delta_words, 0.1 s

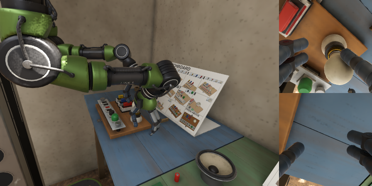R 28 335 486, -1 100 0, 84 0 -55, 60, tips 0 -39 145, 12 38 147, -12 38 147. L -12 297 655, 0 100 0, 88 0 -48, 44, tips 0 30 146, 12 -32 146, -12 -32 146. Base. Camera 1226, 1 36 93, 100 -3 0

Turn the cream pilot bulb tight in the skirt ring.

R near 1 tipaway 0 open 1t500500500i500500500m500500500 L left 2 down 1 near 33 tipaway 0 open 7t500507501i500500500m500501500 B500500500
